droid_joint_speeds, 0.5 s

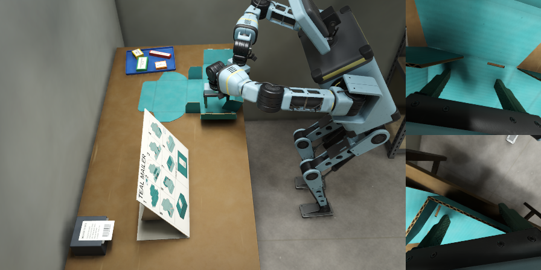R joints 135 31 -102 107 -86 76 35, 507 -101 25, 12 7 -99, -64 76 -2, 100. L joints 132 8 -106 65 -74 81 -39, 608 37 15, 0 -2 -100, 100 -4 0, 90. Torso joints 336. Base. Camera 658 1433 1323, 1 -68 -74, -100 2 -4

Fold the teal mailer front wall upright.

[-0.08, -0.01, 0.03, -0.16, 0.09, -0.04, -0.04, 0.14, -0.01, -0.01, 0.00, -0.02, 0.00, 0.00, -0.01, 0.18, 0.000, 0.000, 0.000, 0.000]
